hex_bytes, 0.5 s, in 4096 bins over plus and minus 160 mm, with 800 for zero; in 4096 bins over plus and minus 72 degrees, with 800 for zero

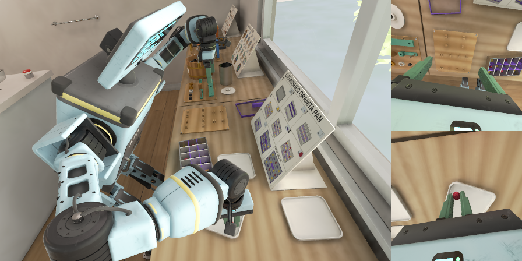R 29 607 328, 1 100 1, -99 1 -11, 17. L 21 402 944, 1 100 0, -16 0 -99, 110. Base. Camera 659, -8 60 79, 99 13 0

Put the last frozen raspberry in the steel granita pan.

3ED9576A079A7FC7F4DEE800800800800800800000800800800
